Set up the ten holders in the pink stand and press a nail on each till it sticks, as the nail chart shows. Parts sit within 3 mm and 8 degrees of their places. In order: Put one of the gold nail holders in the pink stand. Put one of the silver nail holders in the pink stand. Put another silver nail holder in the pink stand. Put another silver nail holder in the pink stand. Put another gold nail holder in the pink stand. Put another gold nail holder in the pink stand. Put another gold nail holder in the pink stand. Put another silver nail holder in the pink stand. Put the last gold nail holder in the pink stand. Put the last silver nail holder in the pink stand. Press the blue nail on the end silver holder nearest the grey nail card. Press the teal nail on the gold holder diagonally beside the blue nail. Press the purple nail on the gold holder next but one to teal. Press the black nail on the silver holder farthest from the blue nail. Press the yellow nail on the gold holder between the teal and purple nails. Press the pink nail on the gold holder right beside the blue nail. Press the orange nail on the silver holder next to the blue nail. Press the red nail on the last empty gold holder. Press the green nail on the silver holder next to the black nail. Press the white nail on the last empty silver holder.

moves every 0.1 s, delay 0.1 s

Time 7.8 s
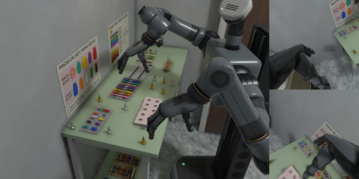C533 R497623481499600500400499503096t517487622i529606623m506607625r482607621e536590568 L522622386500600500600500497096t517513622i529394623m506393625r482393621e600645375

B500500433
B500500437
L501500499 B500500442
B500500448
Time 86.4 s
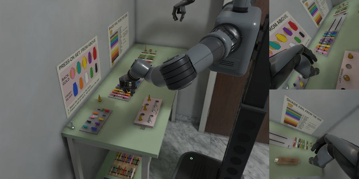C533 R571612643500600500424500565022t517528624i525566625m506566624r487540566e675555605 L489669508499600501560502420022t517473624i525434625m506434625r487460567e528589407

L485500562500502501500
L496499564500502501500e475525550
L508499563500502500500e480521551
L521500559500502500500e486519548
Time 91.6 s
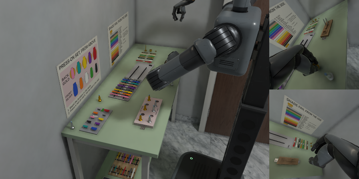C533 R571612643500600500424500565022t517528624i525566625m506566624r487540566e675555605 L545692579500600500549500413003t516464624i524446625m506444624r487460561e524631473

L499468500r500499498
L494463498
L486465496e486483495
L474470494t501490497m500504498r500499499e484481489
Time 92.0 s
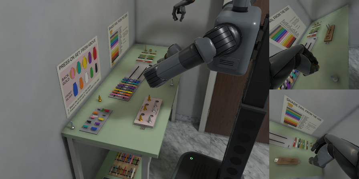C533 R571612643500600500424500565022t517528624i525566625m506566624r487540566e675555605 L544679578500600501549501413003t516465624i524446625m506444624r487459558e521627473

L460477491500500501500e485481481
L450486485m500505498r500499499e486481473
L443494478501500500500t502490497r500499499e488481466
L447499466i500506498
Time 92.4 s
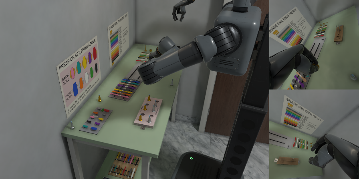C533 R571612643500600500424500565022t517528624i525566625m506566624r487540566e675555605 L528669574499600501548501413002t516464624i524446625m506444624r487458557e514618465

L458500452
L474500442501500501500
L489500436e511481437
L502500434e517477438
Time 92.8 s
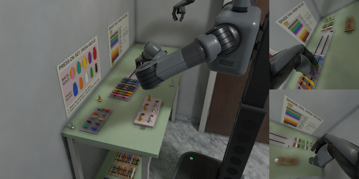C533 R571612643500600500424500565022t517528624i525566625m506566624r487540566e675555605 L510669555499600502548503413002t516464624i524447625m506444624r486457556e513612442

L510501435e523474440
L513505441500500500500e527476448
L513510450e527479457
L511515461e522485471
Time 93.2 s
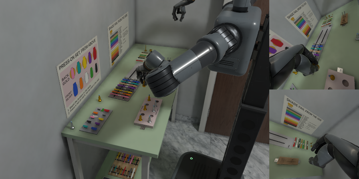C533 R571612643500600500424500565022t517528624i525566625m506566624r487540566e675555605 L512669527498600503548504413002t516464624i524447625m506444624r486457556e523601416

L508518473
L505521483
L503524490
L502524495
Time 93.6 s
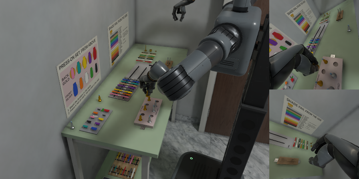C533 R571612643500600500424500565022t517528624i525566625m506566624r487540566e675555605 L516677514498600503548504412002t516464624i524447625m506444624r486457556e530598407

L501522498
L500515499
L500507499
hold
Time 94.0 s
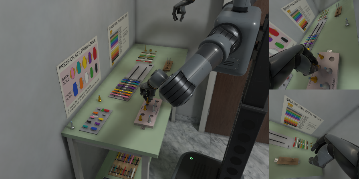C533 R571612643500600500424500565022t517528624i525566625m506566624r487540566e675555605 L516686512498600503548503412002t516464624i524447625m506444624r486457556e532603407

hold
hold
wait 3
L499501502502500498500
L499501503503500496500
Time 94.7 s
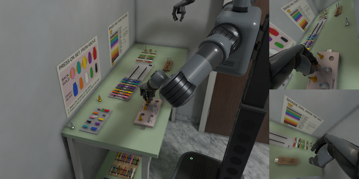C533 R571612643500600500424500565022t517528624i525566625m506566624r487540566e675555605 L516686512498600503548503412002t516464624i524447625m506444624r486457556e532604407

L499500502503500496500
L499500501
L499503500500500500500
L499505500
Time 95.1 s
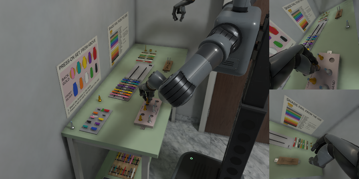C533 R571612643500600500424500565022t517528624i525566625m506566624r487540566e675555605 L516687513502600506548504413002t516464624i524447625m506444624r486457556e532603407

L499505501
L499504501
L499503500
L499503500
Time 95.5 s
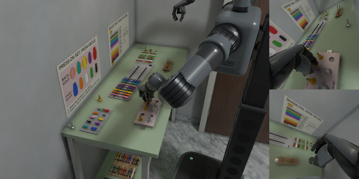C533 R571612643500600500424500565022t517528624i525566625m506566624r487540566e675555605 L515689514502600506548504413002t516464624i524447625m506444624r486457556e532605407

L499503500
L499503500
L500504500
L501505500
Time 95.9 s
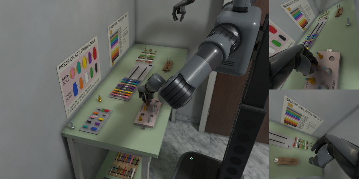C533 R571612643500600500424500565022t517528624i525566625m506566624r487540566e675555605 L515690514502600506548504413002t516464624i524447625m506444624r486457556e532606408

hold
hold
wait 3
Lt500495498i500503499m500502499
Lt500501500i500501500m500501500
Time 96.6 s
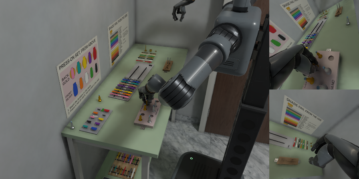C533 R571612643500600500424500565022t517528624i525566625m506566624r487540566e675555605 L515691514502600506548504413002t516464624i524447625m506444624r486457556e532607408

Li500499500m500499500
Lt500501500i500498500m500498500
Lt500501500i500497500m500497500
Lt500502500i500497500m500497500
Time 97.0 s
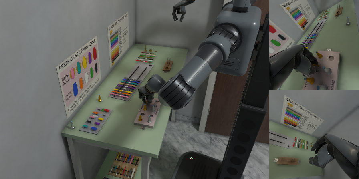C533 R571612643500600500424500565022t517528624i525566625m506566624r487540566e675555605 L515691514502600506548504413006t516466624i524446625m506443625r486457556e532607408

Lt501508500i501487500m500492500r500501504
Lt501506500i501489500r500501505
Lr500501505
Li500498500r500501505
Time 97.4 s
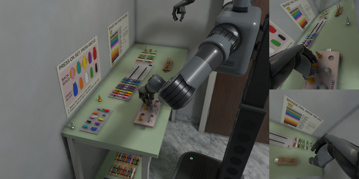C533 R571612643500600500424500565022t517528624i525566625m506566624r487540566e675555605 L515691514502600506548504413020t517472624i525435625m506435625r487458560e532607408

Lr500501505
Lr500501504
L500495500500502500500
L500485500500505500500
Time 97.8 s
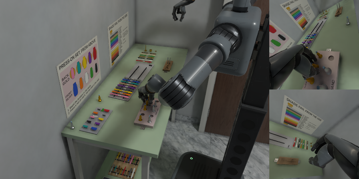C533 R571612643500600500424500565022t517528624i525566625m506566624r487540566e675555605 L515691514502600506548504413023t517473624i525433625m506434625r487459566e532607408

L500477500500508500500
L500472501499510500500
L499471505499511500500
L498472509499511500500
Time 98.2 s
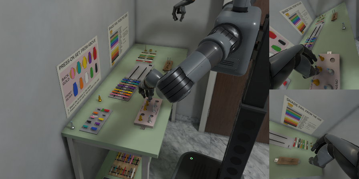C533 R571612643500600500424500565022t517528624i525566625m506566624r487540566e675555605 L515682514503600505538504408023t517473624i525433625m506434625r487460566e529598407

L498475516499511500500
L498479525500512500500e480485520
L496485536500515500500
L494491548499518501500
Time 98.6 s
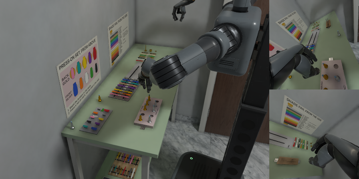C533 R571612643500600500424500565022t517528624i525566625m506566624r487540566e675555605 L514671521503600504522503402023t517473624i525433625m506434625r487460566e523589413

L499495557499521501500
L508498561499522501500
L520499558499523501500
L534499551500523501500
